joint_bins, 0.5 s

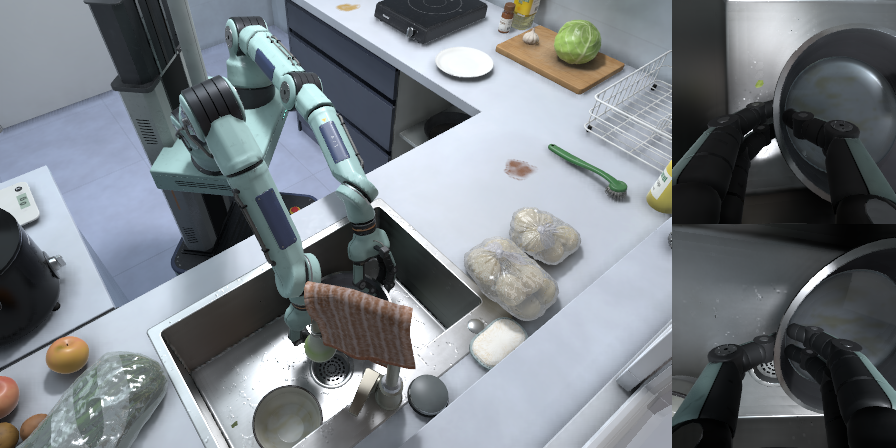R joints 41 32 -12 98 -14 40 -106, 426 -638 692, 5 6 -100, 68 73 8, 0, tips 0 -10 176, 15 12 177, -15 11 177. L joints -51 97 5 27 -34 53 91, 568 -491 697, 25 -38 -89, -71 -70 9, 0, tips 0 9 175, 15 -11 178, -15 -8 177. Torso joints 390. Camera 585 -1156 1741, -12 64 -76, 99 15 -2

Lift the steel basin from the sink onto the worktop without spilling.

124 117 127 129 123 140 127 0 128 128 128 128 128 128 128 128 128 126 117 127 136 129 132 127 0 128 128 128 128 128 128 128 128 128 128
